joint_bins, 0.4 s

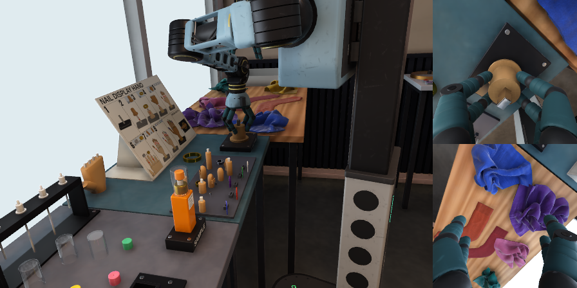R joints 95 73 -84 96 93 -101 -25, 463 -402 1118, 0 0 -100, 67 74 0, 112, tips 19 -66 131, 19 66 131, -19 66 131, -19 -66 131. L joints 84 -8 -110 83 -94 70 -34, 351 -116 903, 0 1 -100, -60 -80 0, 34, tips 19 24 130, 19 -26 131, -19 -24 130, -19 23 131. Torso joints 779. Base. Camera -177 860 1275, 51 -78 -36, -85 -52 -7

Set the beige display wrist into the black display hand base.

128 128 128 129 128 128 128 255 128 128 128 128 128 128 128 128 128 128 128 128 128 128 128 129 128 128 128 92 128 130 128 128 127 128 128 126 128 128 130 128 128 128 128 128
